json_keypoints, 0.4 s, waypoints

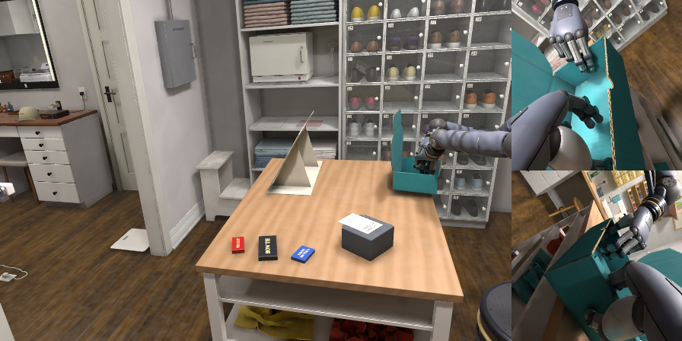R 552 -134 880, 43 28 -86, -3 95 30, 4, tips 17 39 123, 24 58 125, 7 57 125, -10 43 56, -22 42 51. L 549 50 897, 10 1 -99, -16 99 0, 48, tips 15 -15 124, 24 -79 125, 7 -78 125, -10 -40 66, -21 -39 59. Base. Camera 725 1599 1523, 31 -88 -36, -95 -31 -7
{"right": {"points": [500.2, -167.1, 983.0, 552.4, -144.8, 876.6, 551.7, -122.3, 883.6], "thumb": [17.4, 38.9, 122.5], "index": [23.7, 58.3, 124.9], "middle": [6.7, 56.9, 124.7], "ring": [-10.2, 43.5, 56.0], "little": [-22.4, 42.0, 51.2]}, "left": {"points": [536.5, 48.2, 1016.3, 543.2, 83.5, 896.8, 554.1, 16.0, 897.0], "thumb": [14.9, -15.1, 124.4], "index": [23.6, -78.6, 125.4], "middle": [6.6, -78.4, 124.9], "ring": [-10.1, -40.4, 66.1], "little": [-21.4, -38.9, 59.2]}, "base": [0.0, 0.0, 0.000]}

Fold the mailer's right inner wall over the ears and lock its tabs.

{"right": {"points": [500.7, -161.7, 985.1, 550.9, -140.7, 877.7, 548.5, -121.2, 882.3], "thumb": [18.4, 50.8, 118.6], "index": [21.7, 50.2, 121.9], "middle": [4.7, 44.9, 117.7], "ring": [-10.4, 42.6, 56.5], "little": [-22.0, 42.0, 51.2]}, "left": {"points": [536.4, 48.2, 1016.1, 543.2, 83.5, 896.6, 554.0, 16.0, 896.8], "thumb": [15.2, -15.0, 124.4], "index": [23.7, -78.7, 125.4], "middle": [6.6, -78.5, 124.8], "ring": [-10.4, -40.6, 65.7], "little": [-21.2, -38.8, 59.2]}}
